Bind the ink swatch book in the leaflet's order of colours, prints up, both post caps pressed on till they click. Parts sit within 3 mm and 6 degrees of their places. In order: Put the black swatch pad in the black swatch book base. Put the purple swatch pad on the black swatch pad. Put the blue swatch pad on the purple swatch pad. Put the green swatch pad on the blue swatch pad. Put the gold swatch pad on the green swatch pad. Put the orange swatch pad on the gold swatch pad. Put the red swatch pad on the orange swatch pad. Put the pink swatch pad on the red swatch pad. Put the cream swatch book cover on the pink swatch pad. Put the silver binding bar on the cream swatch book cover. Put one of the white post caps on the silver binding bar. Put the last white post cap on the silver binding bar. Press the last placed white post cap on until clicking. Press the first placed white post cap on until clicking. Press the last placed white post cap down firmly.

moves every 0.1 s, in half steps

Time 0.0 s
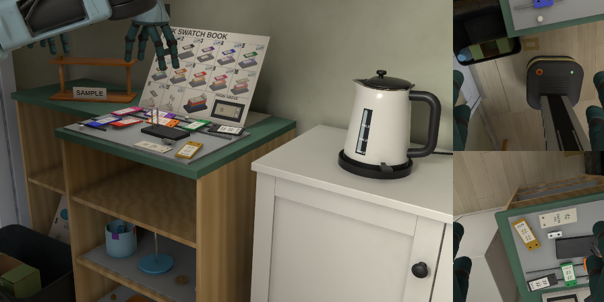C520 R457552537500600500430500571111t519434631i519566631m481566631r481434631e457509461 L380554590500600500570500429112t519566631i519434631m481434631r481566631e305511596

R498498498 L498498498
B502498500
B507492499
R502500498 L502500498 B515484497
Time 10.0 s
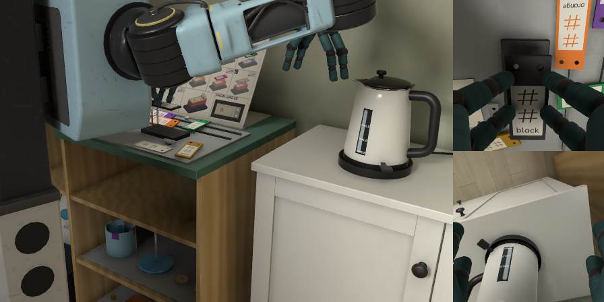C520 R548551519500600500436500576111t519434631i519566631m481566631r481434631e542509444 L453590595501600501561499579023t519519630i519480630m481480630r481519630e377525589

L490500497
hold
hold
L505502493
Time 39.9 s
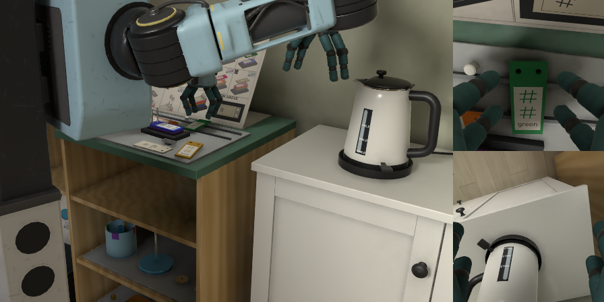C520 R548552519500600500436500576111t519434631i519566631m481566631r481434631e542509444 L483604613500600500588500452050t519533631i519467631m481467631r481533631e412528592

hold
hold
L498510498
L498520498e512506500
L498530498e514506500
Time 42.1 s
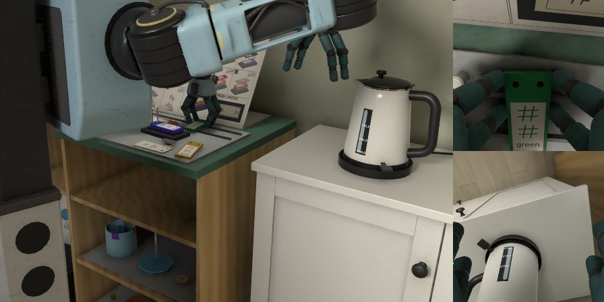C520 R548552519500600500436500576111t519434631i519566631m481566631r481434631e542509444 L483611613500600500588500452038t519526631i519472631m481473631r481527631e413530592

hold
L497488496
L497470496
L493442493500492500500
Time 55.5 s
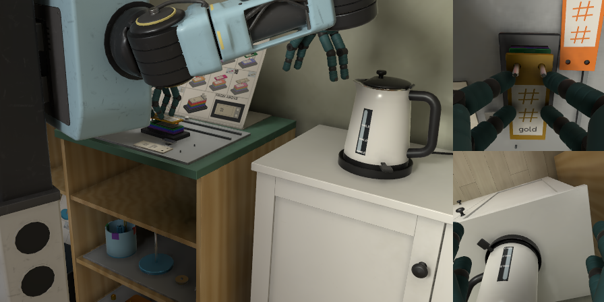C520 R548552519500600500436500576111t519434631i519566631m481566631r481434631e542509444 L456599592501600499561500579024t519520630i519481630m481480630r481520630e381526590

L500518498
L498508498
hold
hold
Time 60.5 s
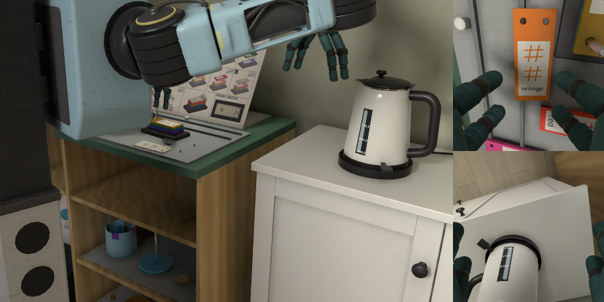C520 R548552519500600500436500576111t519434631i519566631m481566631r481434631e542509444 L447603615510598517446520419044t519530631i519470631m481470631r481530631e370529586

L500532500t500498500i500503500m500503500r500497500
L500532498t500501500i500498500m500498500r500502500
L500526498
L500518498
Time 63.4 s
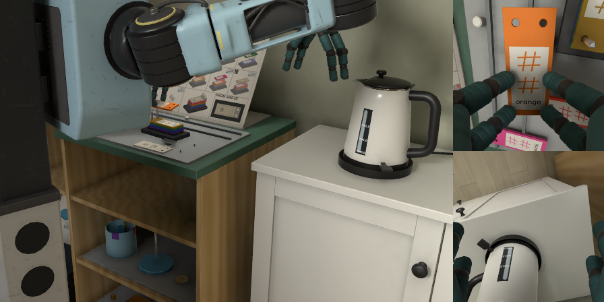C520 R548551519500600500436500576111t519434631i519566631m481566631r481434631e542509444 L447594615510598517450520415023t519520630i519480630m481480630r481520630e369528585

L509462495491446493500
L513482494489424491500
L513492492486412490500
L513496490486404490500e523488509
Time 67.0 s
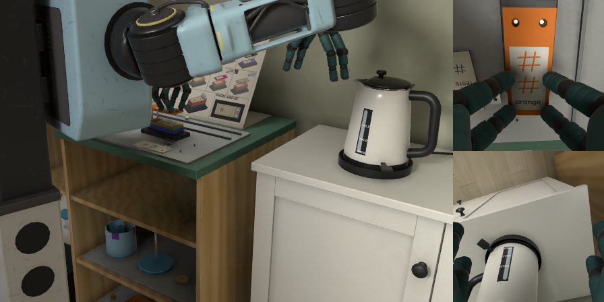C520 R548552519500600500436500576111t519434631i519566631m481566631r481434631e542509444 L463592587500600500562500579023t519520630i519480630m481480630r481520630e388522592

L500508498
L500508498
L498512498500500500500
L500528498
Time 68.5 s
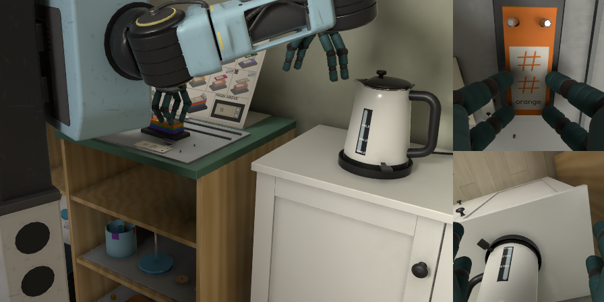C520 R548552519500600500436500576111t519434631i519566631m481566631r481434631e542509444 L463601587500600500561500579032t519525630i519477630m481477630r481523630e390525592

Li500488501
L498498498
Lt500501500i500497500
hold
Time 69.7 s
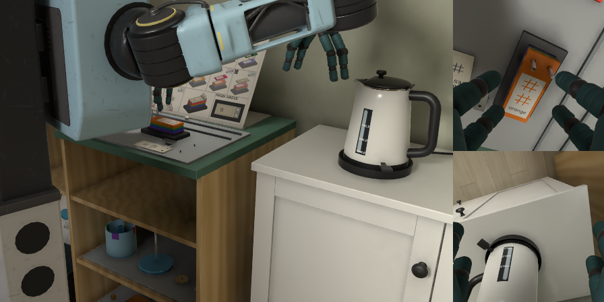C520 R548552519500600500436500576111t519434631i519566631m481566631r481434631e542509444 L452592593501600500517500599047t519532631i519468631m481469631r481532631e377525589

L417498544500402502500
L417500544500402502500
L417502544500400500500
L417506544500400500500
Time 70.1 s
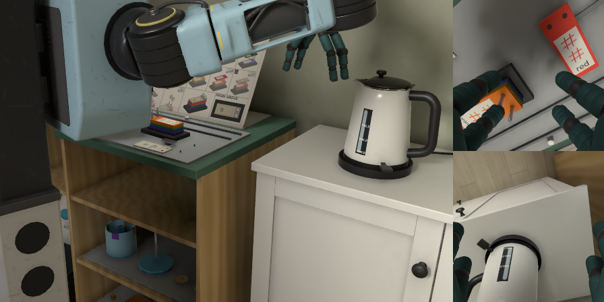C520 R548552519500600500436500576111t519434631i519566631m481566631r481434631e542509444 L437592601501600500458500591047t519532631i519468631m481468631r481532631e364529583

L421522541500406502500
L430544536500418502500
L447556528500436502500
L466552517500458502500
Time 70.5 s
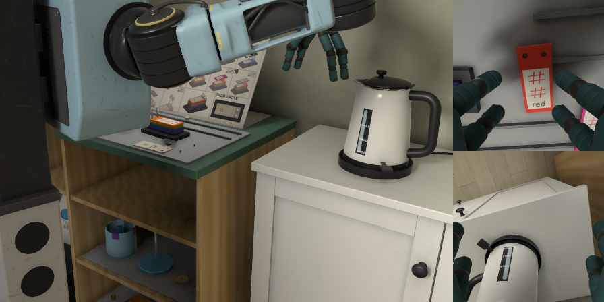C520 R548552519500600500436500576111t519434631i519566631m481566631r481434631e542509444 L426599607500600500421500561047t519532631i519468631m481468631r481532631e357532577

L481536507502478500500
L492516501502490500500
hold
hold
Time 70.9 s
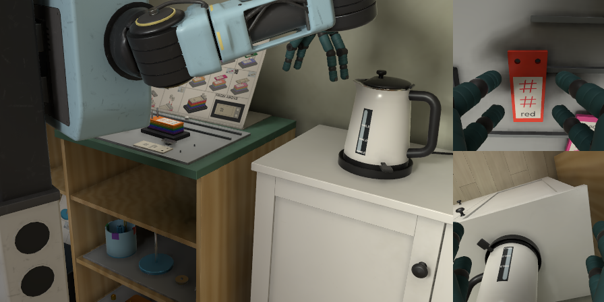C520 R548552519500600500436500576111t519434631i519566631m481566631r481434631e542509444 L424603608500600500417500556047t519532631i519468631m481468631r481532631e356532577

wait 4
L501498496
hold
hold
L500500498
hold
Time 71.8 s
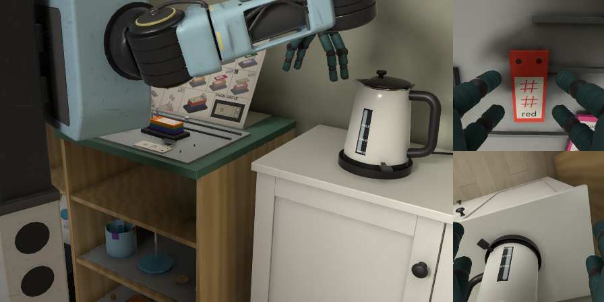C520 R548552519500600500436500576111t519434631i519566631m481566631r481434631e542509444 L425603608500600500417500556047t519532631i519468631m481468631r481532631e356532577

L497500496498500500500t500502500i500499500m500498500r500502500
L495504491491498505500
L492510485484496512500t500501500m500499500r500501500
L494516487
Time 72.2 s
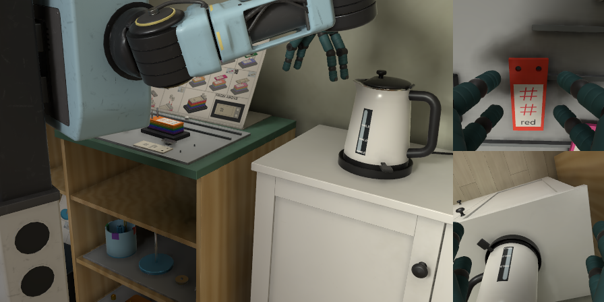C520 R548551519500600500436500576111t519434631i519566631m481566631r481434631e542509444 L424604607497600496416500555049t519533631i519468631m481467631r481533631e357532578

L497520490
L497524494
L497526496
L500524498500500500500
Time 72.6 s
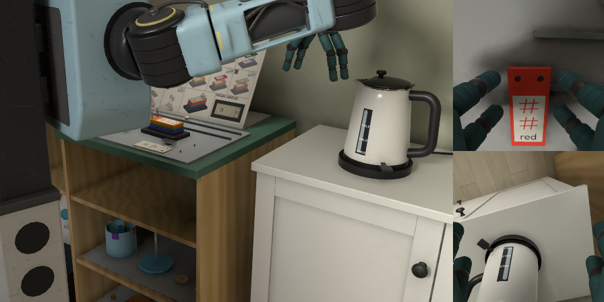C520 R548552519500600500436500576111t519434631i519566631m481566631r481434631e542509444 L423608606495600492416500554049t519533631i519467631m481467631r481533631e359532579

L500520498
hold
hold
hold
Lt500495500i500505500m500505500r500495500
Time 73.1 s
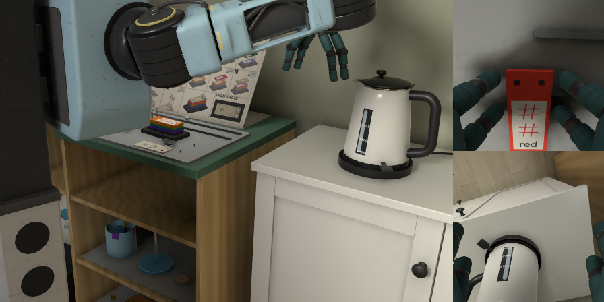C520 R548552519500600500436500576111t519434631i519566631m481566631r481434631e542509444 L423611606494600492416500554049t519533631i519467631m481467631r481533631e360532580

hold
Lt500495500i500505500r500495500
Lt500495500i500505500m500505500r500495500
Lt500495500i500505500m500505500r500495500
Lt500501500i500499500m500501500r500499500
Lt500495499i500509498m500509498r500491498
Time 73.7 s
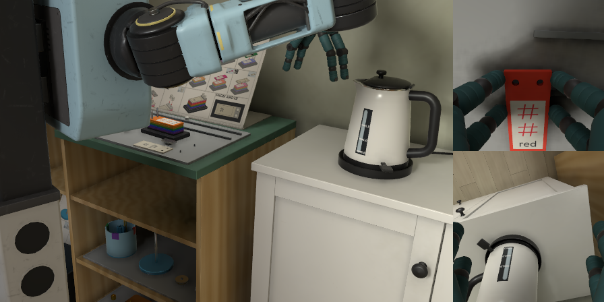C520 R548552519500600500436500576111t519434631i519566631m481566631r481434631e542509444 L423611606495600492416500554039t519527631i519472631m481472631r481527631e360532580

L500500498t500489497i500518495m500517495r500483495
L500496498t500484495i500525492m500524492r500476492
L500480498
L501456496500504500500
L509424493500514498500
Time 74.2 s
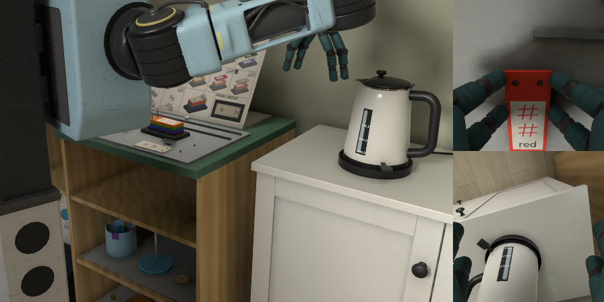C520 R548552519500600500436500576111t519434631i519566631m481566631r481434631e542509444 L423608606495600492416500555036t519525630i519473631m481473631r481526631e359532579

L517404490499528496500
L532410483499550496500
L544430480499570494500
L553460476501586494500
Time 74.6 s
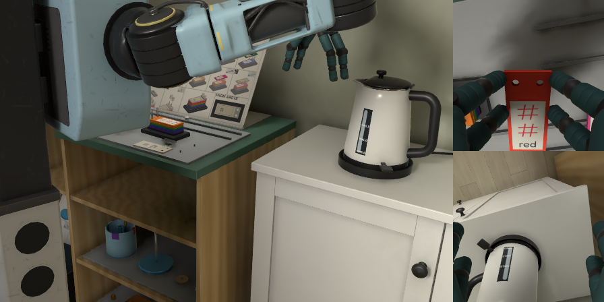C520 R548551519500600500436500576111t519434631i519566631m481566631r481434631e542509444 L428593604496600494433502574036t519525630i519473631m481473631r481526631e360531580

L557480476501594492500
L561494473501596492500
L561496473501596492500
L559498472501596494500
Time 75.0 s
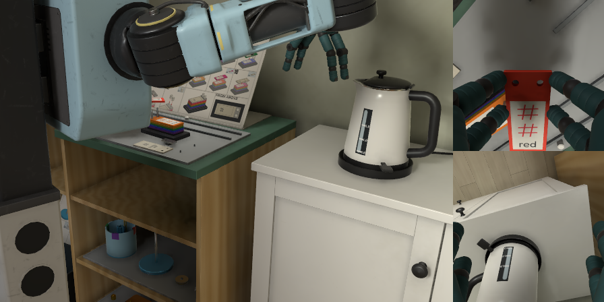C520 R548552519500600500436500576111t519434631i519566631m481566631r481434631e542509444 L439591600497600496485503599036t519525630i519473631m481473631r481526631e366529584

Re500502502 L559498474503594493500e546486524
L557498474503592493500e547484522
L553498476503586495500
L544500480503572495500
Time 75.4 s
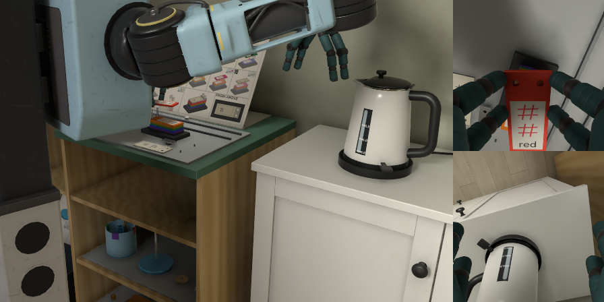C520 R548552519500600500436500576111t519434631i519566631m481566631r481434631e542509444 L449591596499600499540501592036t519525630i519473631m481473631r481526631e374527588

L532504483504552497500
L519508489502530498500
L507512495
hold
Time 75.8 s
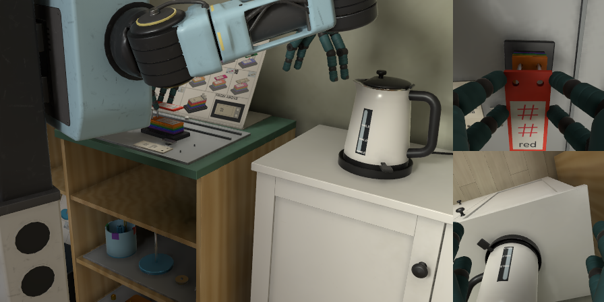C520 R548552519500600500436500576111t519434631i519566631m481566631r481434631e542509444 L453592594500600500560500580036t519525630i519473631m481473631r481526631e378527589

L500504498500502498500
hold
hold
hold
L500502498500500502500
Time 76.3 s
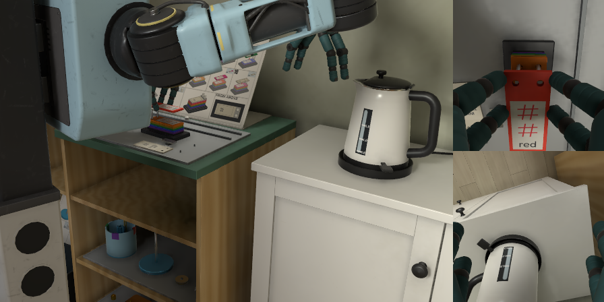C520 R548552519500600500436500576111t519434631i519566631m481566631r481434631e542509444 L453593594500600500561500579036t519525630i519473631m481473631r481526631e377527589

L500506498500502502500
L500510498
L498512498
L498512498
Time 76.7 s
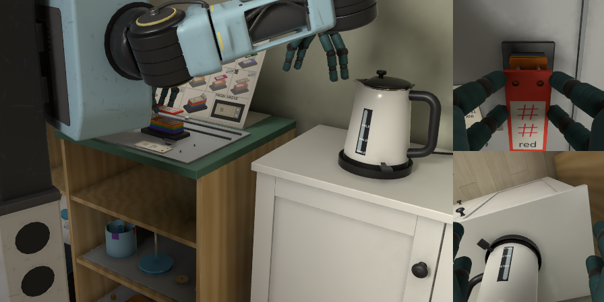C520 R548552519500600500436500576111t519434631i519566631m481566631r481434631e542509444 L453595594499600500562500578036t519525630i519473631m481473631r481526631e378527589

L498514498
L500524498
L500532498
L500530498
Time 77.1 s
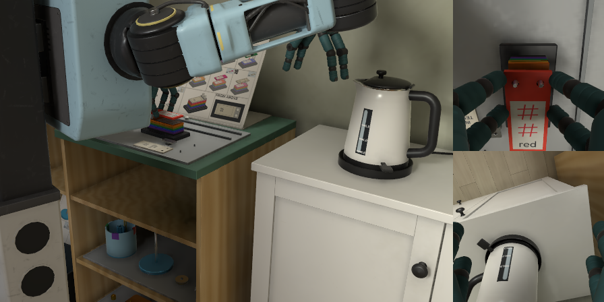C520 R548552519500600500436500576111t519434631i519566631m481566631r481434631e542509444 L453599594499600500562500578036t519525630i519473631m481473631r481526631e379528590

L500520498
L500510498
hold
hold
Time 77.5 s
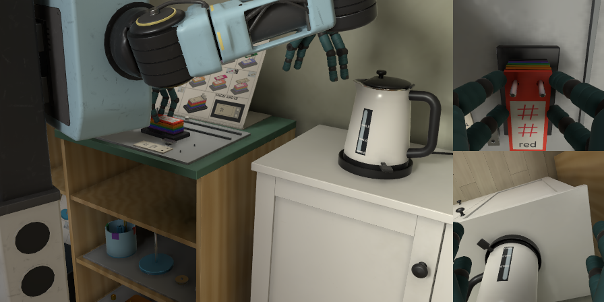C520 R548552519500600500436500576111t519434631i519566631m481566631r481434631e542509444 L453602594499600500562500578036t519525630i519473631m481473631r481526631e379529590

hold
Lt500490498i500518495m500517496r500483495
Lt500497499i500506499m500506499r500494499
Lt500501500i500499500m500499500r500501500
Lt500503500i500497500m500497500r500503500
Lt500503500i500497500m500497500r500503500
hold
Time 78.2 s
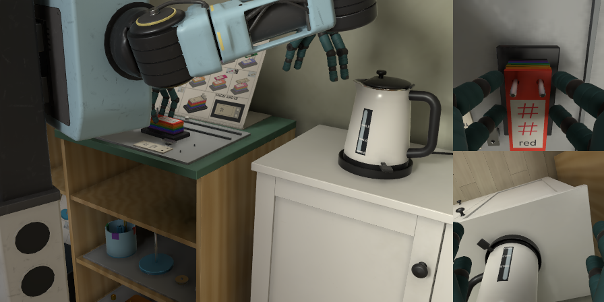C520 R548552519500600500436500576111t519434631i519566631m481566631r481434631e542509444 L453602594500600500562500578042t519529631i519470631m481470631r481529631e379529590

Lt500502500r500503500
Li500499500
L498494498t500502500m500499500
L498476498
L498456498
L498446500500504500500
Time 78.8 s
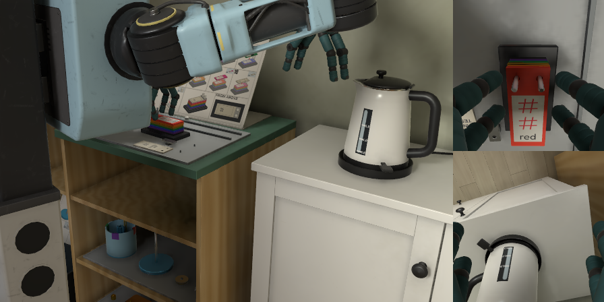C520 R548552519500600500436500576111t519434631i519566631m481566631r481434631e542509444 L453599594500600500562500578046t519531630i519469631m481469631r481531631e378528590

L495448507500510500500
L482466527500528500500t500500501
L469482551500548500500
L453494579500572500500
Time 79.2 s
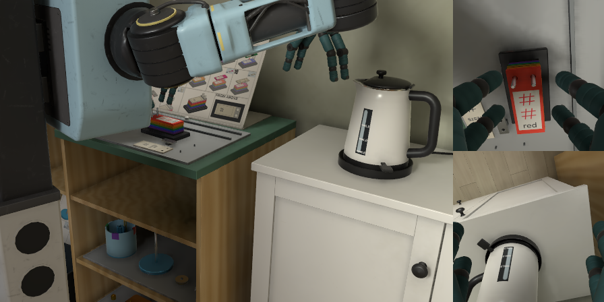C520 R548552519500600500436500576111t519434631i519566631m481566631r481434631e542509444 L452592597500600500570500571046t519532631i519469631m481469631r481531631e375527588

L441498599500590500500
L433498610502602502500
L431498613502606502500
L431500613502608500500
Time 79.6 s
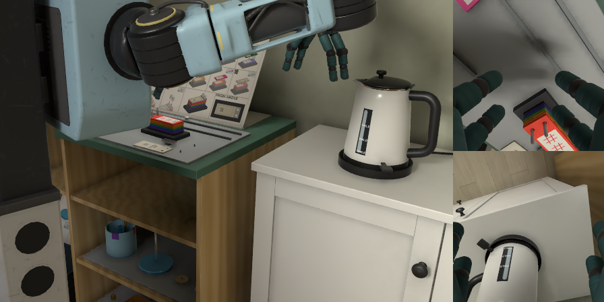C520 R548552519500600500436500576111t519434631i519566631m481566631r481434631e542509444 L440591617500600500598500517046t519531631i519469631m481469631r481531631e370528586

L431506613502606500500
L433526609502602500500e511498505
Re498496502 L439546599504594499500e522498511
L452554577504574501500
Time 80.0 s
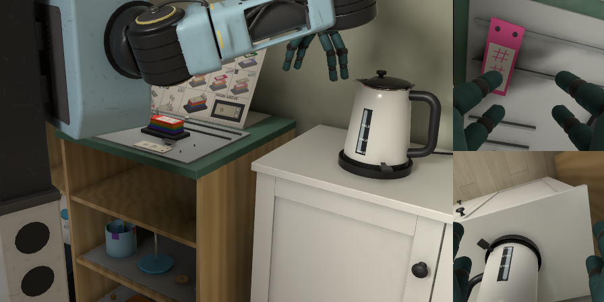C520 R548551519500600500436500576111t519434631i519566631m481566631r481434631e542509444 L430594634500600499593499463046t519531631i519469631m481469631r481531631e371528587

L467546555504550501500
L482528529504528501500
hold
hold
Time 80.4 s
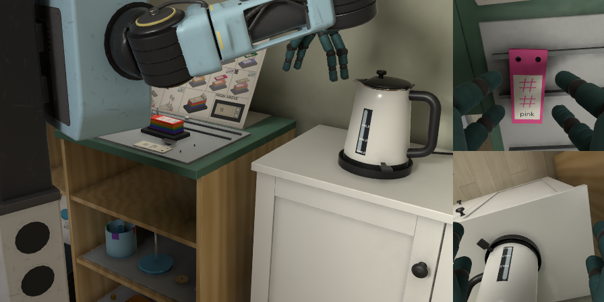C520 R548552519500600500436500576111t519434631i519566631m481566631r481434631e542509444 L424602644500600500578500437046t519531631i519469631m481469631r481531631e374529588

hold
hold
L499510496t500498500i500502500m500501500r500498500
L499520496t500495499i500507499m500507499r500493499
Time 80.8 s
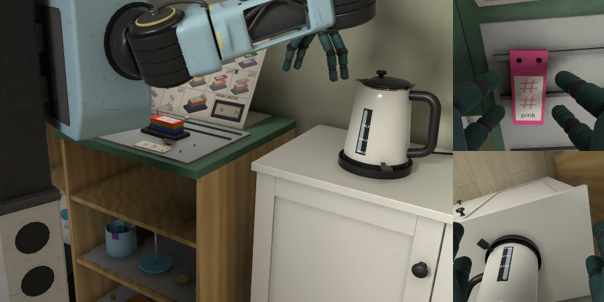C520 R548552519500600500436500576111t519434631i519566631m481566631r481434631e542509444 L424602644500600501578501437046t519531631i519469631m481469631r481531631e374529588

L499528496t500499500i500501500m500501500r500499500
L497530496
L500526498
L499520496t500501500
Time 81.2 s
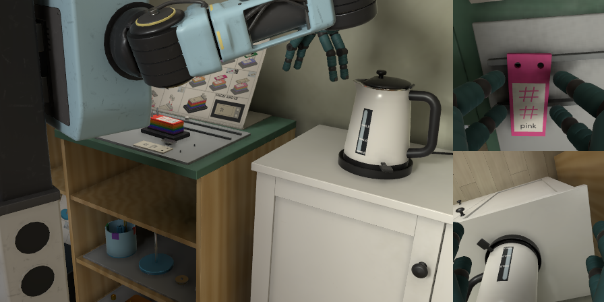C520 R548552519500600500436500576111t519434631i519566631m481566631r481434631e542509444 L424607644500600501578501437042t519530631i519471631m481471631r481529631e375530588

L499510496500500498500
hold
hold
L500498498
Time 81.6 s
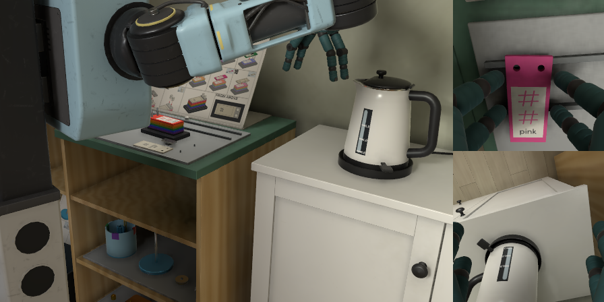C520 R548552519500600500436500576111t519434631i519566631m481566631r481434631e542509444 L424609644500600500578500437043t519530631i519471631m481470631r481530631e375531588

hold
Lt500495500i500505500m500505500r500495500
hold
Lt500495500i500505500r500495500
Li500501500m500504500r500495500
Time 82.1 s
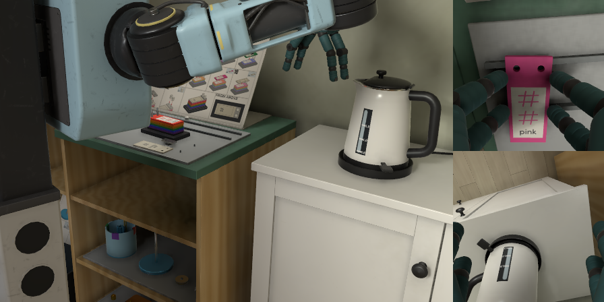C520 R548552519500600500436500576111t519434631i519566631m481566631r481434631e542509444 L424609644500600500578500437035t519526631i519474631m481474631r481526631e375531588

Lt500497499i500504499r500496499
Lt500494498i500509498m500508498r500492498
hold
Lt500495499i500508498m500508498r500492498
Lt500495499i500507498m500507498r500493498
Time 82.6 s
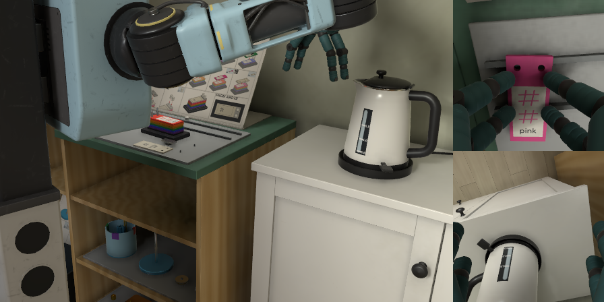C520 R548552519500600500436500576111t519434631i519566631m481566631r481434631e542509444 L424609644500600500578500437024t519521630i519480630m481480630r481520630e375531588

Li500507498m500507498r500493498
Lt500495499i500509498m500508498r500491498
Lt500494499m500509498r500490498
L500500498
L500492498i500510497
L499478496500498500500
L503450492500494500500
L509426480500486500500
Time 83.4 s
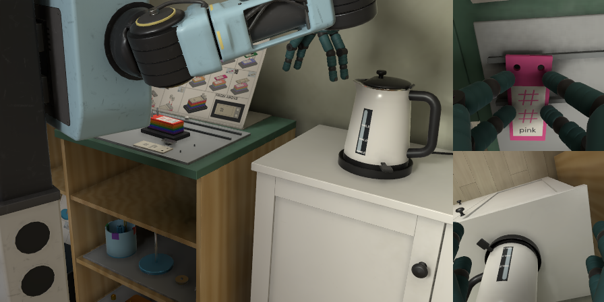C520 R548552520500600500436500576111t519434631i519566631m481566631r481434631e542509444 L424606644501600500579500438023t519520630i519480630m481480630r481520630e374530588

L520418459500466502500
L535422436500444500500
L548442414498422500500
L558464397498408500500
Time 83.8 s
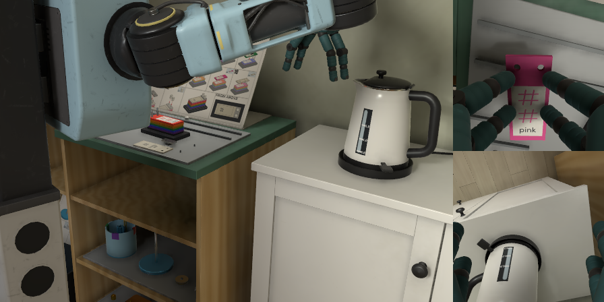C520 R548552519500600500436500576111t519434631i519566631m481566631r481434631e542509444 L430593634501600501593500463023t519520630i519480630m481480630r481520630e370528586

L563484388498398500500
L566492384498396500500
L564498382498394498500
L564500384498396498500
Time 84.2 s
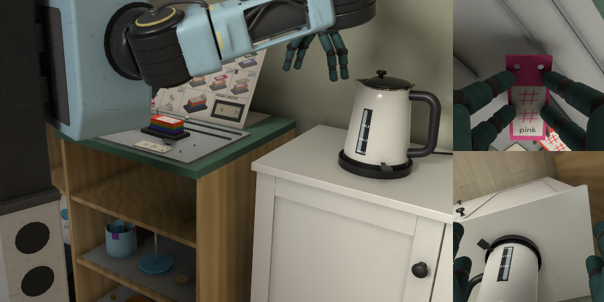C520 R548552519500600500436500576111t519434631i519566631m481566631r481434631e542509444 L442591613500600501595499531023t519520630i519480630m481480630r481520630e370528586

Re500502502 L561500390498400498500e534488515
L556500399498410500500
L543498421498430500500
L528500443498450500500
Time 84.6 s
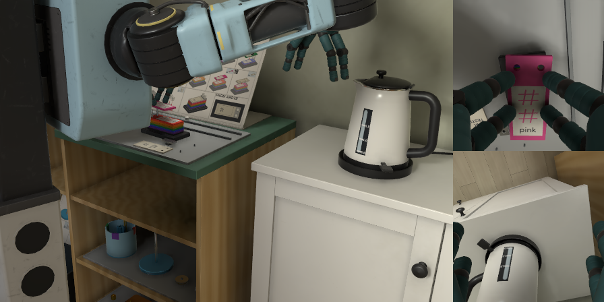C520 R548552519500600500436500576111t519434631i519566631m481566631r481434631e542509444 L451591598500600501571499571023t519520630i519480630m481480630r481520631e375527588

L516500467498472498500
hold
hold
hold
hold
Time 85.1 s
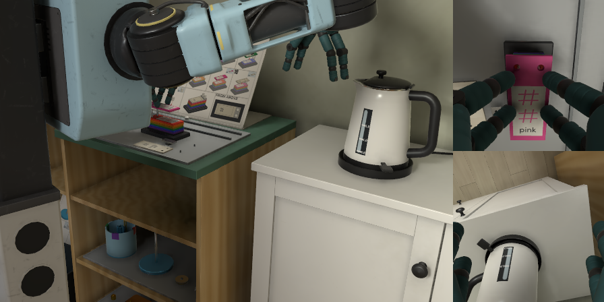C520 R548552519500600500436500576111t519434631i519566631m481566631r481434631e542509444 L453591595500600500561500579023t519520630i519480630m481480630r481520631e377526589

L505500493
L509502489
L512502486
L512502486
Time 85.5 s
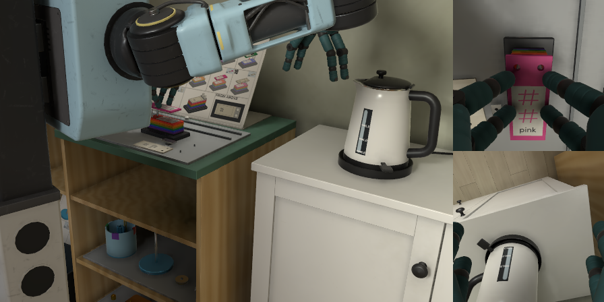C520 R548552519500600500436500576111t519434631i519566631m481566631r481434631e542509444 L454591593500600500562500579023t519520630i519480630m481480630r481520631e378526589

L509504491
L505506495
L502506498
L500506498
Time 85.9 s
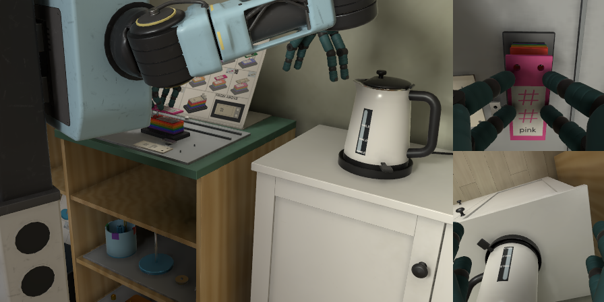C520 R548552519500600500436500576111t519434631i519566631m481566631r481434631e542509444 L456592592500600500561500579023t519520630i519480630m481480630r481520631e380526590

L498508498
L498512498
L498520498
L499526496
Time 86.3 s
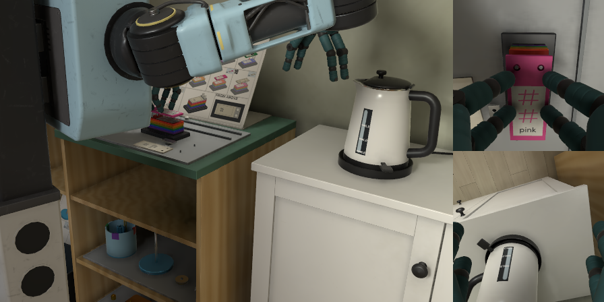C520 R548552519500600500436500576111t519434631i519566631m481566631r481434631e542509444 L455595593500600500562500579023t519520630i519480630m481480630r481520631e380527590

L499524496
L500516498502500498500
L500508498
hold
